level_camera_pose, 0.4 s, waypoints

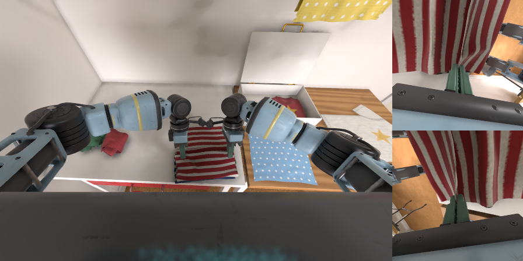R 137 560 277, 3 89 -45, -7 45 89, 2. L -54 559 272, 4 90 -44, 7 -44 -90, 2. Base. Head 0 55. Camera 736, 0 82 57, 100 0 0
R534640319503589455493545589002 L487640318504590456507456410002 B500500500 E500500

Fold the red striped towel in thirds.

R534643322503587450493550587000 L487643321504587451507451413001 B500501500 E500499
